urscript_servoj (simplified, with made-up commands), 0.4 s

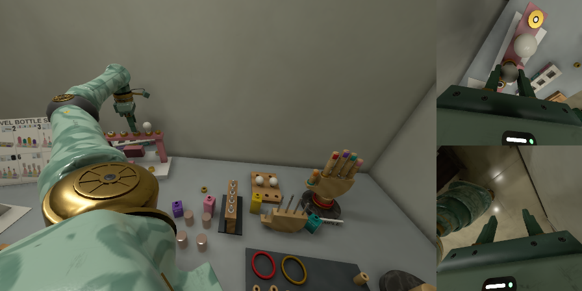R joints 61 89 -60 132 116 -102 44, 331 -376 144, -1 0 -100, 51 -86 0, 54. L joints 81 106 -69 44 131 -119 -34, 136 813 239, 0 -1 -100, -24 -97 0, 34. Torso joints 310. Base. Head 58 34. Camera 124 77 564, 44 70 -56, 85 -53 0
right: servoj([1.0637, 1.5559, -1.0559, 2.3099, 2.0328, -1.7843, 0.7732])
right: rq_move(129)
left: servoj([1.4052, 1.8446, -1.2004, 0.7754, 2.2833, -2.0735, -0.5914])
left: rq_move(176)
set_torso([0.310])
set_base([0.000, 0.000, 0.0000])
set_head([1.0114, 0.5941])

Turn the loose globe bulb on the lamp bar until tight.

right: servoj([1.0626, 1.5573, -1.0568, 2.3079, 2.0312, -1.7807, 0.7685])
left: servoj([1.4365, 1.8460, -1.2016, 0.7869, 2.2646, -2.0849, -0.7958])
left: rq_move(199)
set_base([0.000, 0.000, 0.0001])
set_head([1.0085, 0.5946])
